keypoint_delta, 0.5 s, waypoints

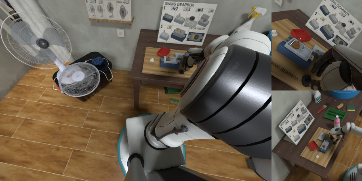R 353 518 496, 0 100 2, 15 -2 99, 18, tips 21 47 177, 33 86 178, 9 86 177, -14 57 92, -31 56 83. Camera 1307, 0 86 51, 100 0 0

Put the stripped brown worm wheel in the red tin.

R443433542500501494501501502t500498500i500501500m500501500r500500501l501499501
